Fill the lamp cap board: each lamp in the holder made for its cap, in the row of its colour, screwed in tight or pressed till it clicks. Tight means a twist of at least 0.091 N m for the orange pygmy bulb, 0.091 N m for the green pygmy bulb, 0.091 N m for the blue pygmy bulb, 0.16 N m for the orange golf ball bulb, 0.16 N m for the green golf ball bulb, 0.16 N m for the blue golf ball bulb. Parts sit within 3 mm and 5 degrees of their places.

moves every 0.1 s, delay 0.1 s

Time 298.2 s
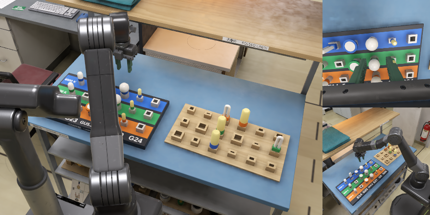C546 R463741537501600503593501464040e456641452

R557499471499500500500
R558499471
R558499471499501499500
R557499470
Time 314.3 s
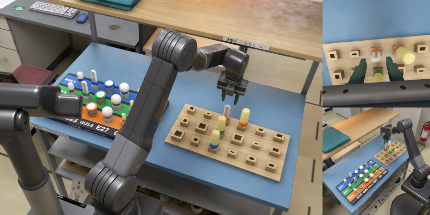C546 R570755508505599513592501461040e508648447

R497499500
R498499500
hold
hold
R499509498498500501500
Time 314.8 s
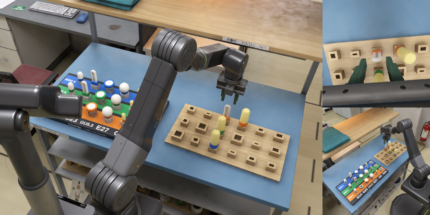C546 R570755508505599513592501461040e508648447

R499520498496500502500
R499531498492500503500
R498534497490500504500
R498530497493500503500
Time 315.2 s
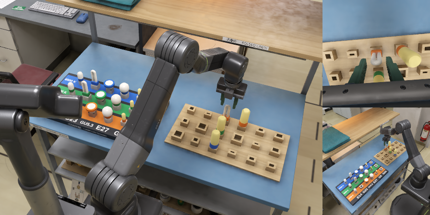C546 R570764508502600507592500461040e511654452

R499521498
R498512499
R498506499500500500460
hold
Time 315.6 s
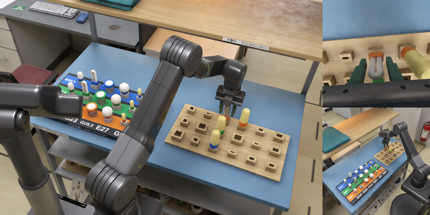C546 R570774507500600500592500461040e514660456

hold
hold
hold
hold
R499497500
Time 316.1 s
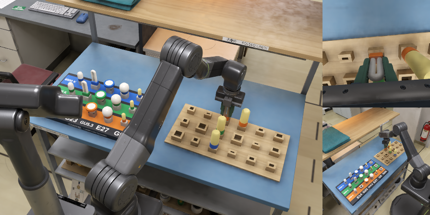C546 R569775507499600500592501461026e514661457

R499489500
R499479499501500499500
R500475500503500498500
R500475501506500498500
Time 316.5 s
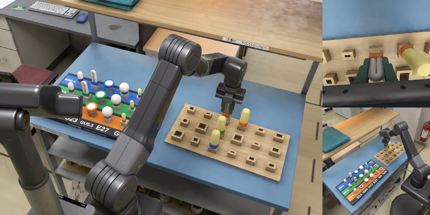C546 R570769507500600501592500461025e513658455

R500476502508500497500
R498473501508500497500
R486464501503500499500
R473455501497500501500
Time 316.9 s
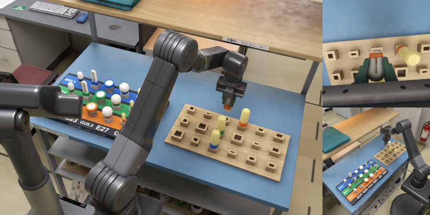C546 R569757508504599512592501461025e509650449

R457458501492499502500
R446467502491499503500
R441476503493500503500
R439482503497500502500
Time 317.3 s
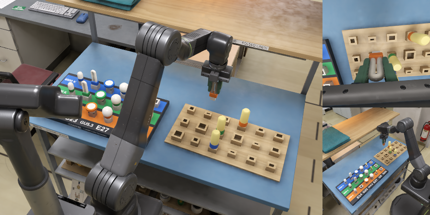C546 R550741509501600502592500462025e497641444

R438487504
R438490504
R438494504
R437497504
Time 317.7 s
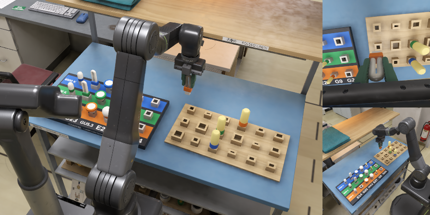C546 R523736510500600500593500462025e483634440

R437498505500499501500
R438499505
R438500504
R438499504
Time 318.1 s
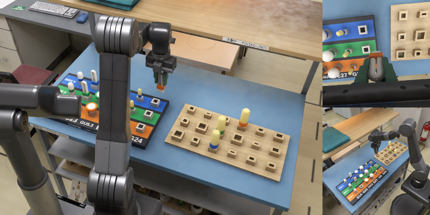C546 R495736512500600500593500463025e471630436

R438499504
R438499504
R438499504500499500500
R438499504
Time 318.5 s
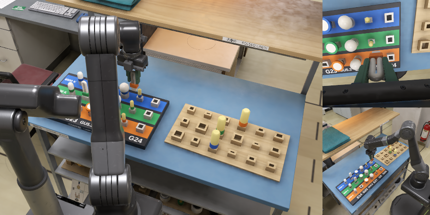C546 R468736513500600500593500463025e461629434

R438500504
R439500505
R439499505
R439499504500499501500
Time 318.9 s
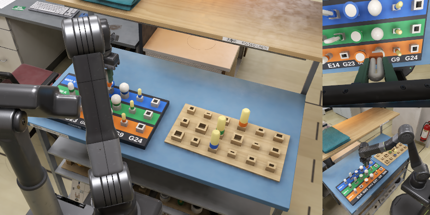C546 R437736515501600500593499464025e447631435

R439502503
R441506504
R452512503
R466517502
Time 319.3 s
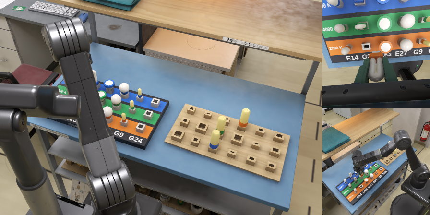C546 R414738517501600500593499464025e438635438

R480515501
R489510500
R496504499
hold
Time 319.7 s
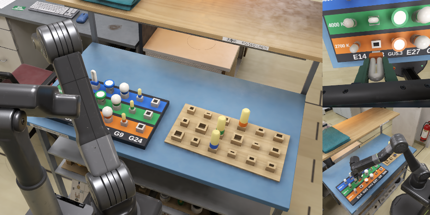C546 R406744517500600500593500465025e432639441

hold
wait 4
R502499499
hold
hold
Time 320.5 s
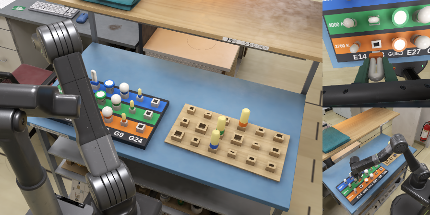C546 R406744517500600500593500464025e432639441

R501499498
hold
R501504499
R500515499
R500527499
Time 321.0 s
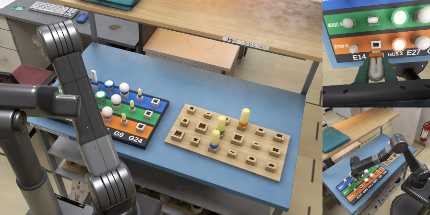C546 R406745517500600500593500464025e432639441

R500536499
R501536499
R501528498
R501518498
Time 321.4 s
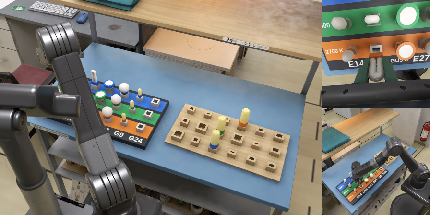C546 R406760517500600499593499464025e429644447

R501511498
R500508499
R500507499
R501508499
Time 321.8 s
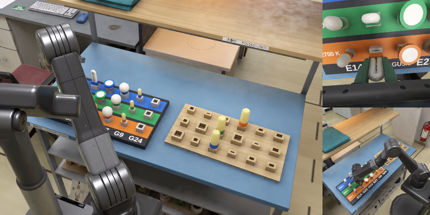C546 R406766517500600500593500464025e427647449

R501512499
R501515499
R500515499
hold
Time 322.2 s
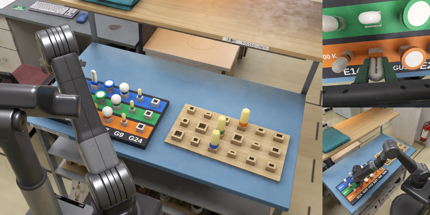C546 R406771517500600500593500464025e426649452

R501502499
R501498499
R501497499
hold
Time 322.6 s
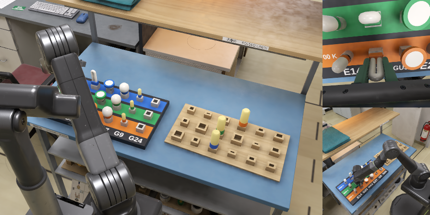C546 R406771517500600500593500464025e426649452

hold
R501497499500499500515
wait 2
R501498498500500500500
R500494498
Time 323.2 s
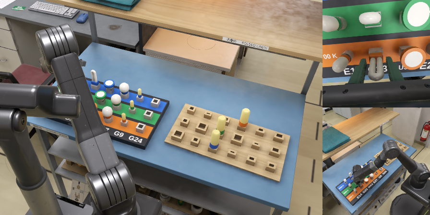C546 R406770517500600500594500465040e426649451

R500484499
R500472499
R501461498
R506455496500500500507
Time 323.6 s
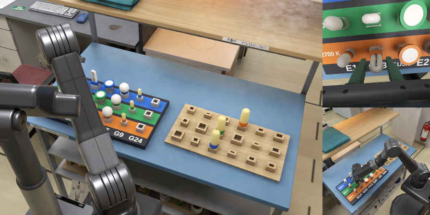C546 R406761517500600500594500465040e429644447

R517454493
R532463488
R548479483
R557492479500501500500
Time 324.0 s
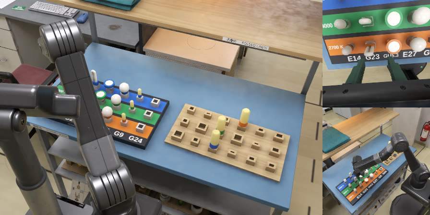C546 R414745515500600500594500465047e436636439

R560497478
R560499478
R560500479
R560500478
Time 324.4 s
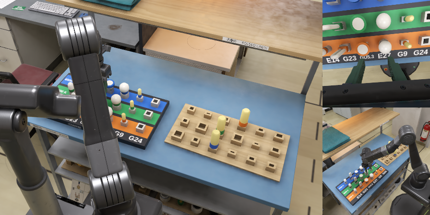C546 R439743506499600500593501464047e448629432

R561499478500501499500
R561499478
R560500479
R560500479
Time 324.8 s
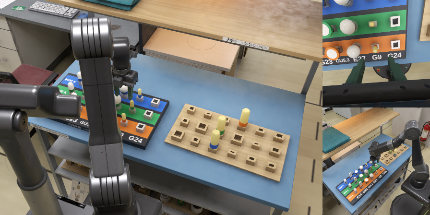C546 R466743498499600500593501463047e459626426

R560499479
R560499478
R561500479500501499500
R561501479
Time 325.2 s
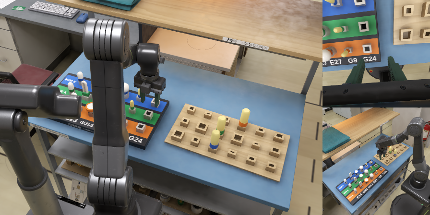C546 R495743488499600501593501463047e471624422

R560503479
R560506479
R560509480
R559512480
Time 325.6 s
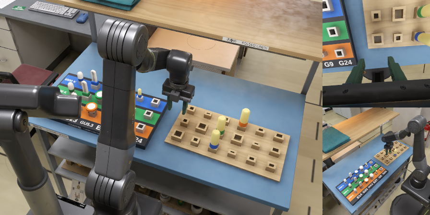C546 R518744480499600501593501462047e478625423

R558515480499501499500
R554516481
R545515484
R533512488
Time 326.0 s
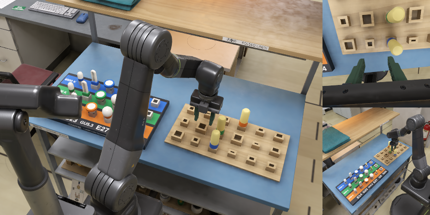C546 R543751472499600500592501462047e492630427

R520508493
R510504496
R504501498
hold
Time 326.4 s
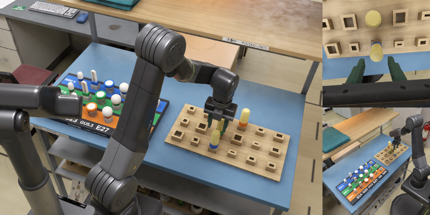C546 R554755469500600500592500462047e499633429

R499500500
hold
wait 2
R497499500
hold
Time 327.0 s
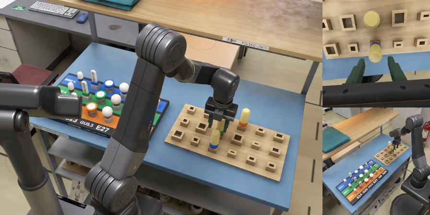C546 R554755469500600500592500462047e499633429

hold
hold
R499510499
R499521499
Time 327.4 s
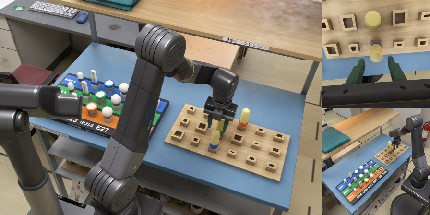C546 R554755469500600500592500462047e499633429

R500531499
R500535499
R499530499
R498521499
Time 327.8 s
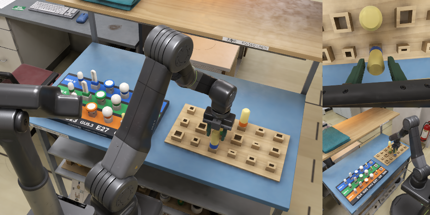C546 R554769469500600499592500462047e504638435

R499512499
R499506499501500500460
R499502500501500500460
R499500500500500500460
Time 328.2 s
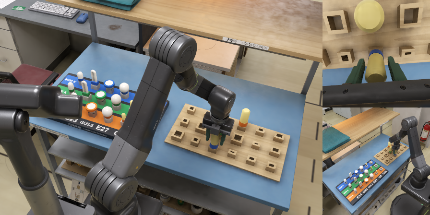C546 R554774469500600500592500461047e507642438

hold
R499499499500500500468
hold
R499497499
R499488500
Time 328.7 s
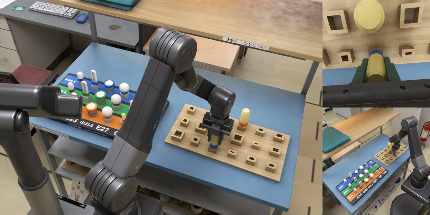C546 R554774469500600500592500461032e507642438

R499477500
R499465499
R498457501
R490452508
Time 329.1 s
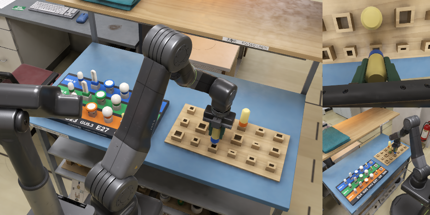C546 R554763469500600500592500461032e503637434

R481453518
R470463529500499500500
R461476538
R457487543500499500500
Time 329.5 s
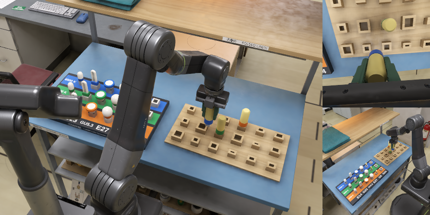C546 R544745479500600500593500462032e492630427

R456494543
R456498543
R456499543501499500500
R456500544
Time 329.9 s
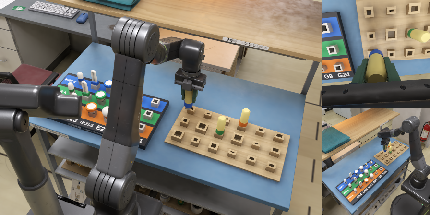C546 R522743500501600500593499463032e481631435

R455501544
R456501543500499501500
R457502542
R463502536
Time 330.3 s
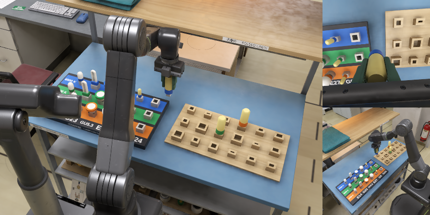C546 R505743517500600499593499464032e476635443

R471502528
R481501518501499500500
R489501511
R496500504
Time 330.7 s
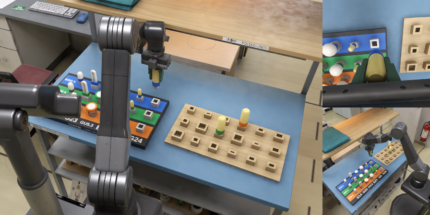C546 R493744528501600500594499465032e470640451

R499499500
R500499499
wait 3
R501499498
R502499498
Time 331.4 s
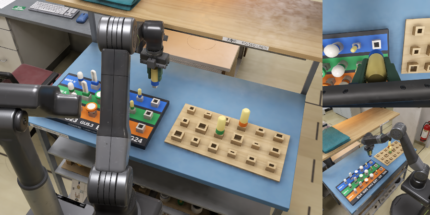C546 R492744529500600500594500465032e469640451

hold
hold
hold
R500510499
R500521498
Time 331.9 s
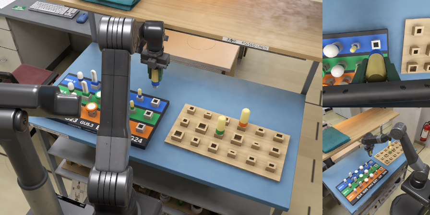C546 R493744528500600500594500465032e470640451

R500532498
R500536499
R500531499
R500521499
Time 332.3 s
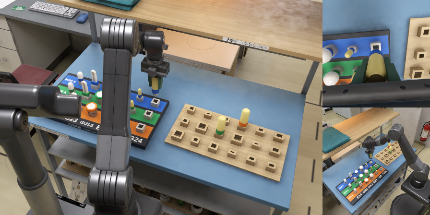C546 R493757528500600500594500465032e470644457

R500513498
R500509499
R500507499
R500508499
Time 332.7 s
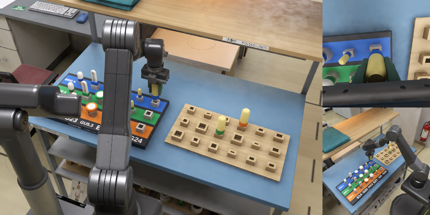C546 R493765528500600500594500465032e470647460

R500511499
R500514499
R500514499
R500512499
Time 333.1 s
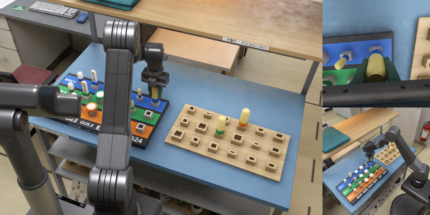C546 R493770528500600500594500465032e471650463

R500505498
R500498498
R500496498
hold
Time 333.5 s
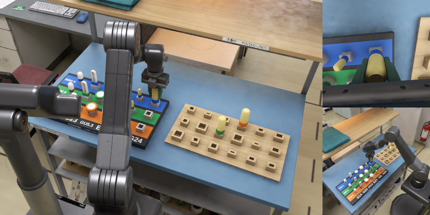C546 R493770528500600500594500465032e471650462

hold
R500496498500500500515
hold
hold
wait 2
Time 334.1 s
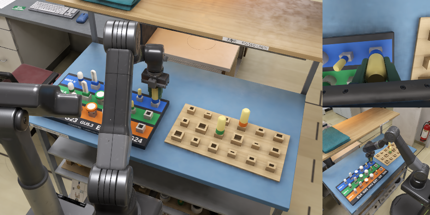C546 R493770528500600500594500465034e471650462

hold
R500495500
R500485500
R500472499
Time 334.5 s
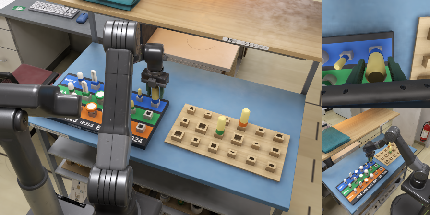C546 R493769528500600500594500465047e471649462

R500461499
R505455496
R513454491500501500500
R526463483
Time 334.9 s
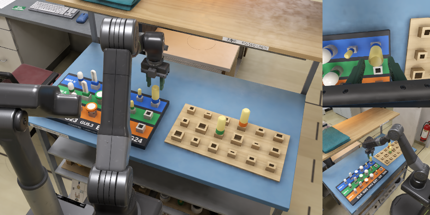C546 R493754528500600500594500465047e470642454

R541478474
R550491469
R552496467500501500500
R551498467
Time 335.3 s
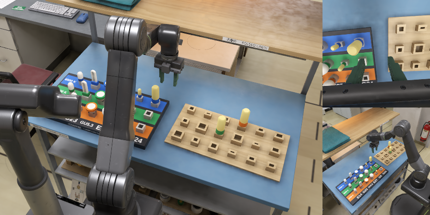C546 R510743518500600500593500464047e477637445

R551499467500501500500
R551501468
R551505468
R550511469499501499500
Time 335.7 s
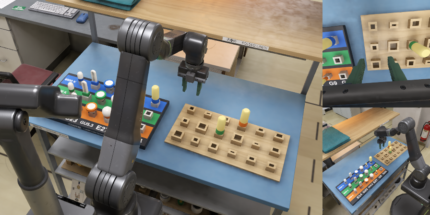C546 R533743505499600501593501463047e487635440

R549517469
R543519473
R534519478500501500500
R523515484
